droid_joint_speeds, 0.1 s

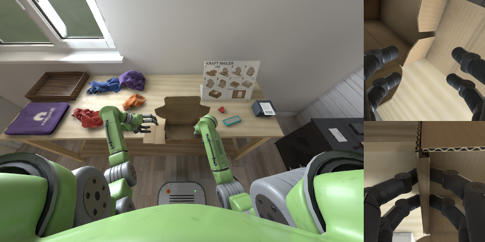R joints -12 -21 36 91 29 -105 -46, 481 -128 855, 34 0 -94, -2 100 0, 2, tips 18 -9 145, 18 10 145, -18 10 145, -18 -9 145. L joints 22 -16 57 61 90 -131 -34, 488 187 921, 16 -64 -75, -30 69 -66, 61, tips 19 39 147, 18 -38 147, -18 -38 147, -18 37 147. Torso joints 764. Base. Head 0 58. Camera 100 0 1596, 53 0 -85, -1 -100 0

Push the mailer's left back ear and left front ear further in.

[0.00, 0.01, 0.00, -0.01, 0.00, 0.00, 0.00, 1.00, 0.000, 0.000, 0.000, 0.000, 0.000, 0.000, 0.000, 0.000, 0.000, 0.000, 0.000, 0.000, -0.18, 0.32, -0.15, -0.16, -0.15, 0.18, -0.11, 0.50, 0.000, 0.000, 0.000, 0.000, 0.000, 0.000, 0.000, 0.000, 0.000, 0.000, 0.000, 0.000, 0.000, 0.000, 0.000, 0.00, 0.00, 0.00]
